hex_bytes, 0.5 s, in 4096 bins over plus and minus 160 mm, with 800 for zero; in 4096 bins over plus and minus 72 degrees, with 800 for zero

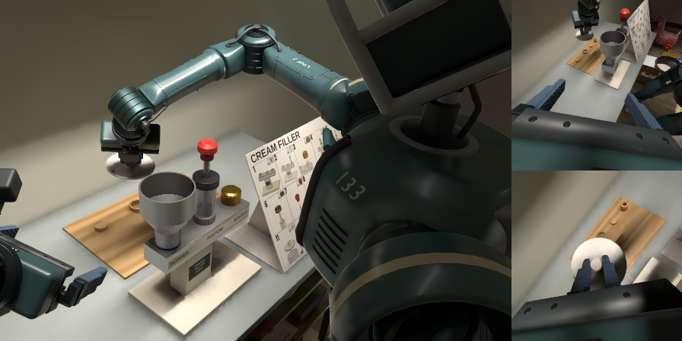R -223 508 845, -17 81 56, 98 7 19, 21. L -206 387 401, 8 56 82, 94 24 -25, 110. Base. Camera 761, 5 52 85, 100 -10 0

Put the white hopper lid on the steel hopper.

6C382623893B7E463CD42800800800800800800000800800800
